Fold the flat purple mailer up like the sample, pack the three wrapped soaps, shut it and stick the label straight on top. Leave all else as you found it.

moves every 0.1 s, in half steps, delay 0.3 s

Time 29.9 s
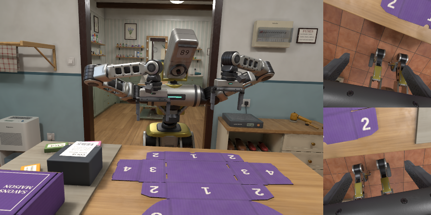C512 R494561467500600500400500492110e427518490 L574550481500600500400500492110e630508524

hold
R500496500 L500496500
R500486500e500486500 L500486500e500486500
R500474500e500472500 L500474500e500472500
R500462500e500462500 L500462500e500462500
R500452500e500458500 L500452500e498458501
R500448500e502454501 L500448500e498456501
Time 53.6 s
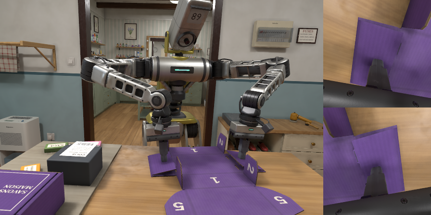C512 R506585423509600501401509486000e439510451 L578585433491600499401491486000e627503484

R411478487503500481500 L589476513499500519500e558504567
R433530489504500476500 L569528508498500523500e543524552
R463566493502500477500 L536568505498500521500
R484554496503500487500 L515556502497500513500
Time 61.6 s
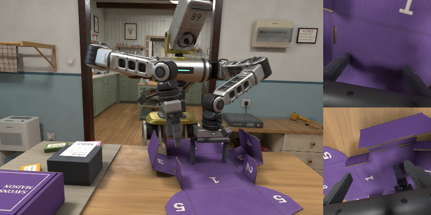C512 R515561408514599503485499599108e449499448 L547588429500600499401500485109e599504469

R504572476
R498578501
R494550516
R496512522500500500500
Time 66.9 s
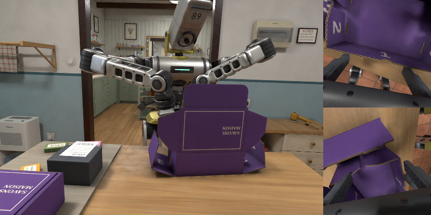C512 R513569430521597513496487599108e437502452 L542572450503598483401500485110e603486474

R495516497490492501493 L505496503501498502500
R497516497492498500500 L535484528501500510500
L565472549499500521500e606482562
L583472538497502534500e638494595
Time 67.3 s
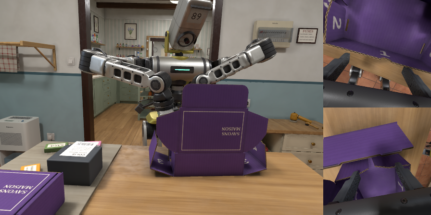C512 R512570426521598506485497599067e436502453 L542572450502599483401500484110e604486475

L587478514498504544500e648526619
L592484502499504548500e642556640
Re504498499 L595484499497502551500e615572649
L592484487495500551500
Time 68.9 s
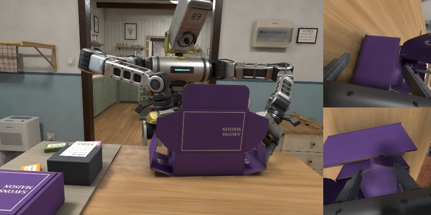C512 R512570426521598505485498599067e436502453 L585573426444565449429430490110e647509512

L498500499
hold
hold
L468510482500506500500
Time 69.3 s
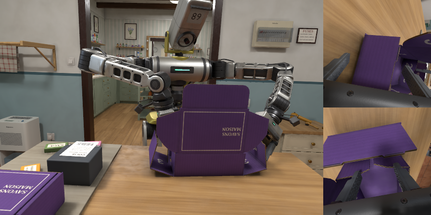C512 R512570426521598505485498599067e436502453 L584572425444565449429430490110e647508512

L443516466500510500500
L451500474501508502500
L475474490
L482464496499500504500
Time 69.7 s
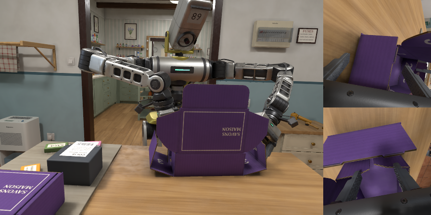C512 R512570426521598505485498599067e436502453 L577574421441565452428430493110e644510506

L479468498499500504500
L472472497499500504500
L470476496499500504500
L466482497500500506500
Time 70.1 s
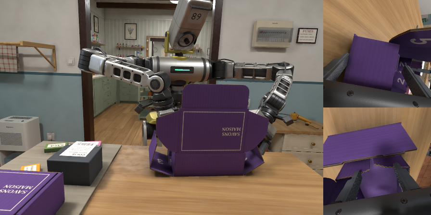C512 R512570426521598505485498599067e436502453 L573568421439563452430429494110e643508504

L466486497500500506500
L464492497500500506500
L468500496e487486481
L483516498503500489500e478466473
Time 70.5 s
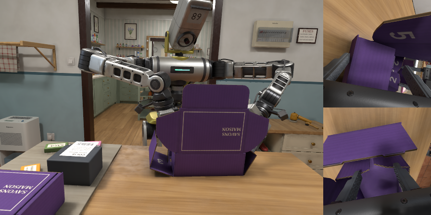C512 R512570426521598505485498599067e436502453 L566563420437561451433426494110e641505501

L500530500503502472468
L513534501503502464500e462440467
L517532502505500464460e461448469
L510524499505498464471e461458471
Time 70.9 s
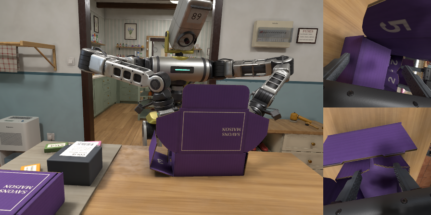C512 R512570426521598505485498599067e436501453 L564567420445569453424435494093e636498495

L504520499504498462478e461472469
L498516499504500462500e462488469
L496518499503500464497e465498470
L496526499503500464500e464506468
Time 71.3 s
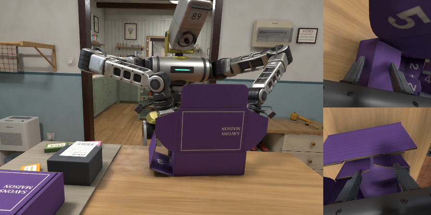C512 R512570426521598505485498599067e436502453 L566572420467583455409459492047e628489489

L496534499505500464497e461520463
L499542498505500464500e461528463
L504548499505500465493e464534466
L518534499498500469500e482534480
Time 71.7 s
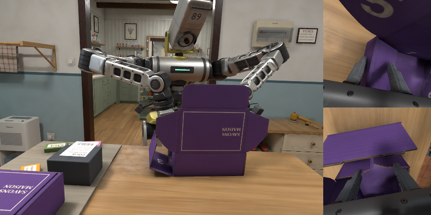C512 R512570426521598505485498599067e436502453 L565576420488589456402482491043e620489482

L527518501493500475487e498522494
L527502499487500475500e495508495
L522498496482500474500e485500492
L515500494487500481490e485500492
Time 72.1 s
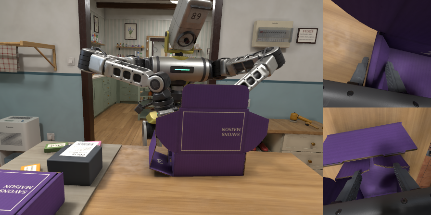C512 R512570426521598505485498599067e436502453 L567581420507589454400504492029e615495478

L512502492495498489490e490500494
L513502494498496492490e493502496
hold
hold
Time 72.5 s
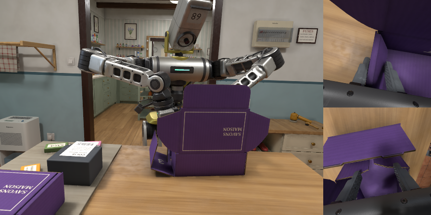C512 R512570426521598505485498599067e436502453 L569581420514584447401512493030e614495477

hold
hold
hold
L495502497512496513500
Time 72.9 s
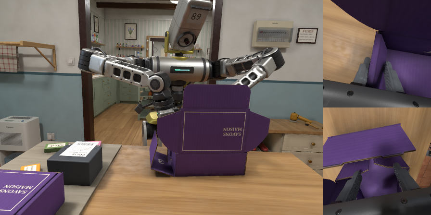C512 R512570426521598505485498599067e436502453 L569581420514584447401512493029e614495477

L481500499523494531511
L481506499521498525500
L489512499510500506512
L515510500496500486500
L529504500490500478484
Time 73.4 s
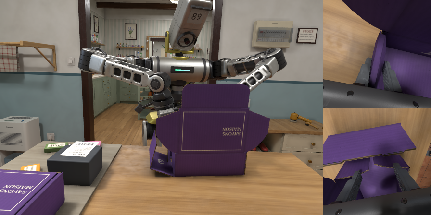C512 R512570426521598505485498599067e436502453 L566581420501590457400497491040e618496479

L524496498485502475500
L514494496483502476467
L513498494489500482500
hold
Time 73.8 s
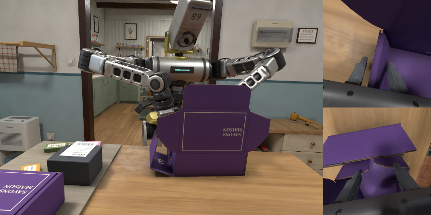C512 R512570426521598505485498599067e436502453 L569581420512586450401510493030e615495478

hold
hold
L509504495
L509504495497496490500
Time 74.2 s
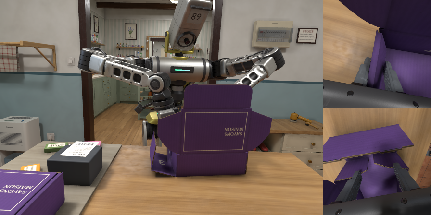C512 R512570426521598505485498599067e436502453 L570581420513584448401512494026e615495478

hold
hold
hold
hold
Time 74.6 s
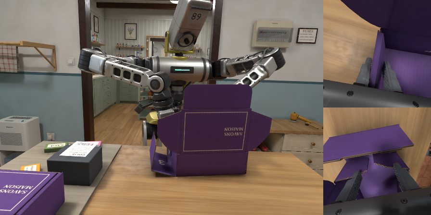C512 R512570426521598505485498599067e436502453 L570580420513584447401512493022e615494478

hold
hold
hold
hold
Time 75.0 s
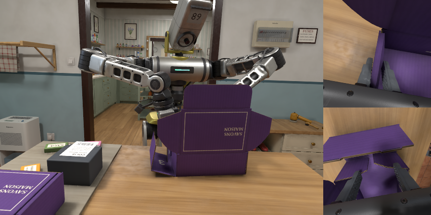C512 R512570426521598505485498599067e436502453 L571580420514584447401512493019e615494478

hold
hold
L498518499e494522491
L498532499498498494510e497540490
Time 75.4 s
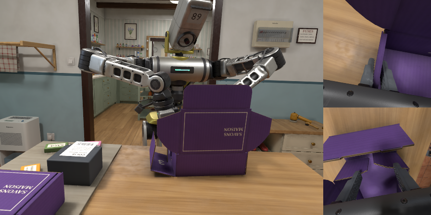C512 R512570426521598505485498599066e436502453 L571580420515584447401513492014e615494478

L498536499e493538489
L499536496
L499532498
L499534498
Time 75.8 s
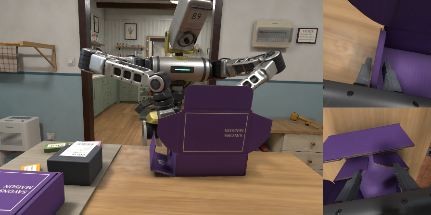C512 R512570426521598505485498599067e436502453 L571584420517583447401515492024e616499477

hold
L499532496
R498516501501500502500
hold
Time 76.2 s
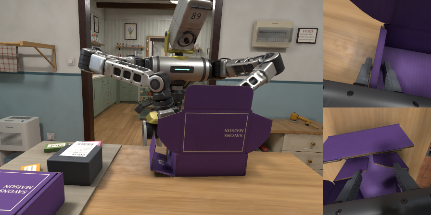C512 R512570426521598505485498599066e436502453 L571584420517584448401515492024e615500477

L498532494496500499496
hold
L501532496495498497500
L501532496495498497504
hold
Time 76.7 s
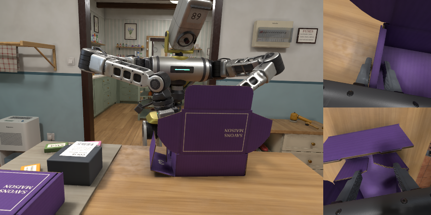C512 R512570426521598505485498599066e436502453 L571584420516584448401515493022e615500477

hold
hold
hold
hold
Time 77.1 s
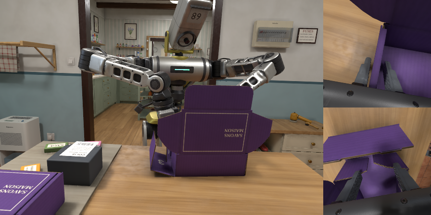C512 R512570426521598505485498599066e436502453 L571584420517584449401515493027e615500477

R499466504492490500500 L498514494
R500420508481478497504 L498500494
R503408503467464492500 L498498494
R500432500458454491510 L501500496
R496454495456450489500
R489468491456450489508
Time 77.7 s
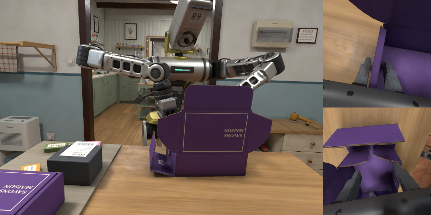C512 R512556428524597493466516593077e432496456 L571584420517584448402516492027e615499477

R479476485456450489500e443508542
R469486479456450489507e441518549
R462494473456450489500e439528556
R455500471456450491507
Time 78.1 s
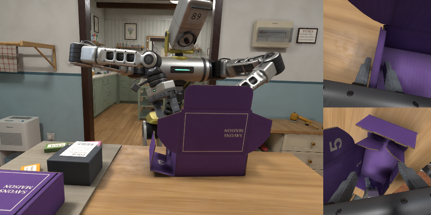C512 R509548425539588473438547564092e421496463 L571584420518583447402516492027e615499477

R455502471454450492500
R457512472456450491507
R469544471464458491500
R484582473474470495504
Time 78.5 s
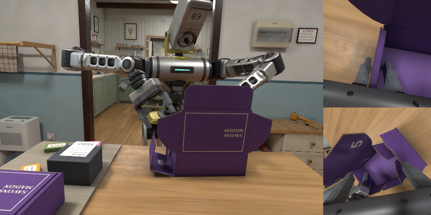C512 R500548420555576464427564525099e408503476 L571584420518583447402516492027e615499477

R503614481485484498500
R520622488e527530462
R545582496e536516451
R563530504
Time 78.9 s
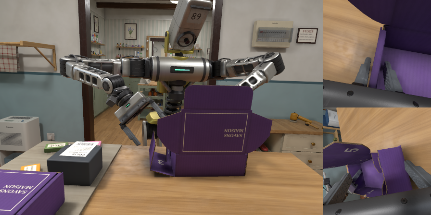C512 R497567414567565464428570494110e406510479 L571584420518583447402516492027e615499477

R551490505500500500500
R528472503499500498500
R521466502501500496500
R528466503500500494500
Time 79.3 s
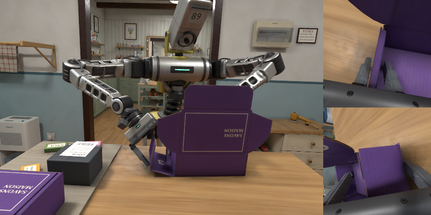C512 R507573415566565463428569494110e413512471 L571584420518583447402516492027e615499477

R536468505500498492500
R540472504502498491500
R543478505501498489500
R543484507501498489500
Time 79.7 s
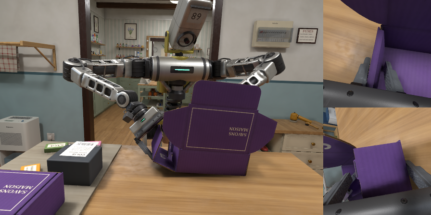C512 R510567415567564463429570494110e414511470 L572584420518583447402516491029e616499477

R541488505502500491500 L492502500499500498493
R541494505
R525510501498500509500 L492502500499500498490
R509524502497500526468 L490502501499500498490
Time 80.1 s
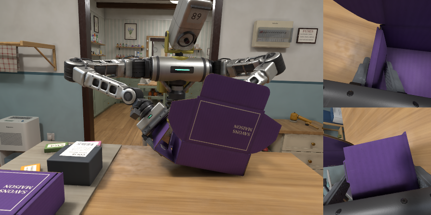C512 R518564416570561464433574494110e416512467 L572584420516583447401514492033e616499477

R498530499497500534500e530488473 L489502499499500496490
R496528499497500534460e532482473
R501520498495500535460e539486469
R513514501493500535464
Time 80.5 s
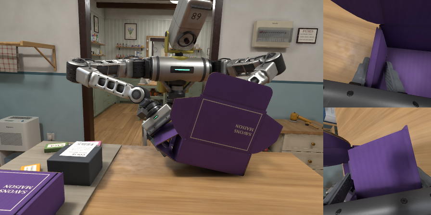C512 R517570416557574464419559493087e421511463 L572584420516583446401514492032e617499478

R508516500494500539500
R502516499494500539500 L500506500501498496497
R500522500496500538500
R499530498496498538500
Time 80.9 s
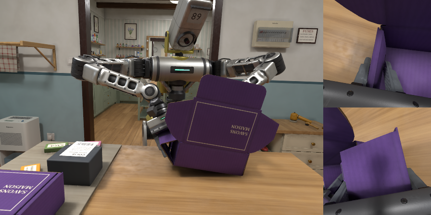C512 R518573416536585461407536492081e430508456 L571583420516583447401514492027e616499477

R496538499496498538500
R489542499494500539500
R477530498492500538500
R468512496487500535500
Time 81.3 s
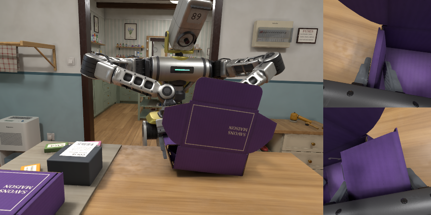C512 R518579415514590459401512491081e442506450 L570583420518583447402516491026e615499477

R467504494480500532500
R473502493477500531500
R479498493484500525500
R482498495
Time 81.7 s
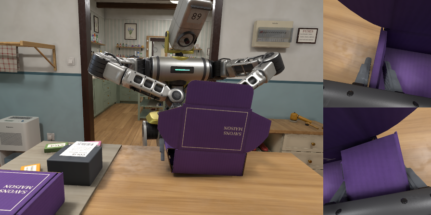C512 R515580415500586449401494490082e448505448 L570583420517583447402515492027e614499476

hold
R484504494
hold
hold
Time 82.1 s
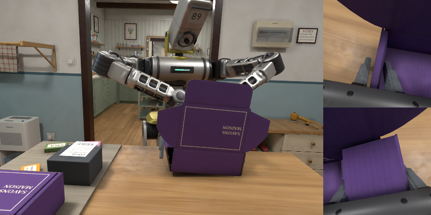C512 R515579415496584446401489490082e451504447 L569583420517583447401515492027e615499477

R486516495
R493526496496504509528
R499524498
R513512501 L508506500500500500483
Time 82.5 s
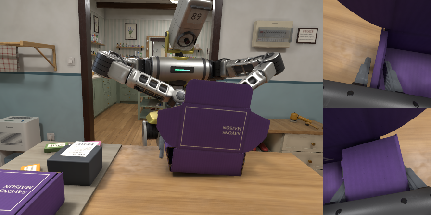C512 R515580415497584446401489489082e451505447 L569583420517583447401515492026e615499476

R513506503 L504512499
R507504502502500499500 L504518499
R511486503517500477500 L504520499
R520464505531500454500
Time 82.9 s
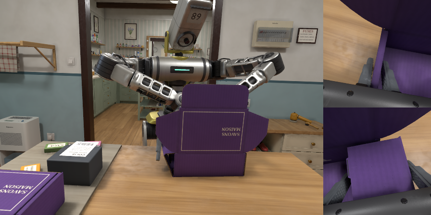C512 R517582415493583445401486491110e455506446 L570583420516583447401514492017e615499477

R523448502525500439500e406492530
R521446501513500434500
R515452500507500436500
R510458499507498436500
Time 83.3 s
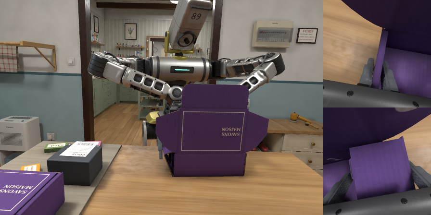C512 R521574416524588459403522492110e442505450 L570583420515583447401513492016e616499477

R506464498506498438500
R501472498504500445500
R501484498501500466500
R504492499501500487500
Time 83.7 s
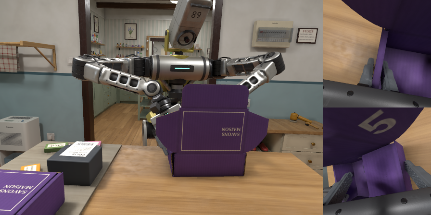C512 R522566416557573463420559493110e424510460 L570583420515583447401513492016e616499477

hold
hold
R495512497500500506500
R484526496500502515468
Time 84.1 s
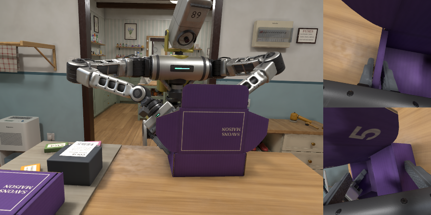C512 R521564416567564463429570494110e420512464 L570583420515583447401512492016e616499477

R478534496500502523500
R481530497499502525500
R489516497498500517500
hold
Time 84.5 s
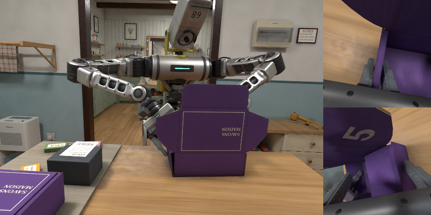C512 R518568416560570462423563494080e420512463 L570583420515583447401512492016e616499477

hold
R501502498500500500472
hold
hold
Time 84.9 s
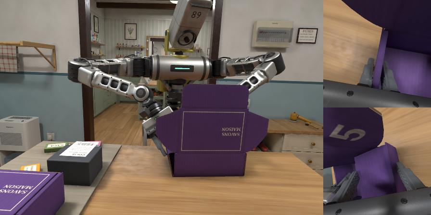C512 R517570416555574462418557494078e421512462 L570583420515583447401512492016e616499477

hold
hold
hold
R502510499501500518500
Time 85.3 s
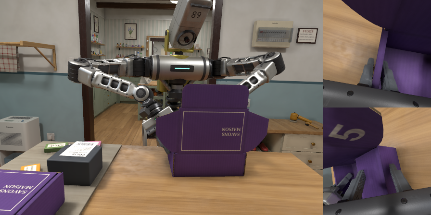C512 R517570416555574461418557494051e421512462 L570583420515583447401512492016e616499477

R501516498498500538495
R504520499497500542500
R504522499498500540500
R504530499498500538500
R501536498498500538497
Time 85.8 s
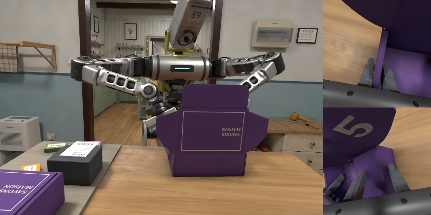C512 R517572416535585460407535493046e429509457 L570583420515583447401512492016e616499477

R498542499498500538500
R493544498497500536493e562496475
R480528495492500531500
R471510491488500524487
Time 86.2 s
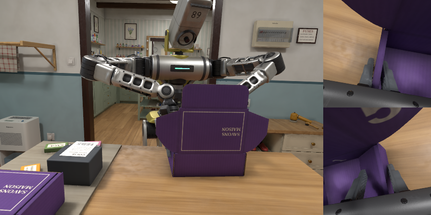C512 R517578416513590458401511492043e442508450 L570583420515583447401512492016e616499477

R475496492481500522500
R481494491477500523490
R487492491484502517490
R487492491492504510490 L513520503
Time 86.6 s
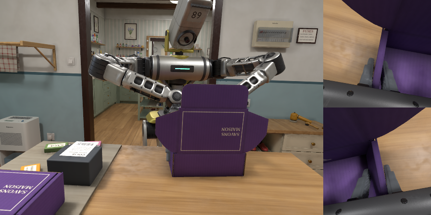C512 R514581416496586449401491491030e449507448 L569584419514584447401512493015e616499477

R489494491496504507490
R492496492496504507490
R492498494496502507490
R492498494498502507490
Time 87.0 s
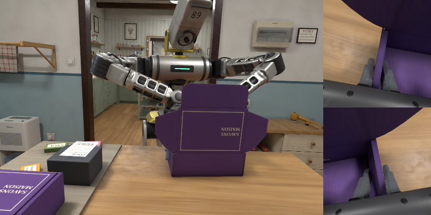C512 R513580415494584446401488491024e450506447 L569584419514584447401511493015e616499477

R495498495498504507490
R495498495498504507490
R497500497497502505491
R499500496499502504492
